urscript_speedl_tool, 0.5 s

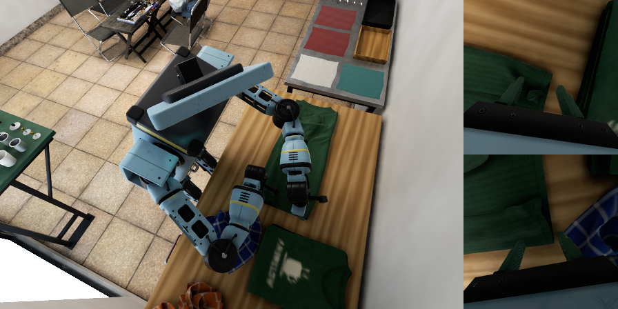R 74 1007 387, 13 99 4, -37 9 -92, 66. L 259 1000 301, 31 95 -5, -38 8 -92, 66. Base. Camera 1852, -5 86 51, 100 5 0

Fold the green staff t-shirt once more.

speedl(in_tool([0.000, 0.005, 0.033, 0.00, 0.00, 0.00]), a=5) # right
rq_move(102) # right
speedl(in_tool([-0.003, 0.001, 0.035, 0.00, 0.00, 0.00]), a=5) # left
rq_move(103) # left
set_base([0.000, 0.000, 0.000])
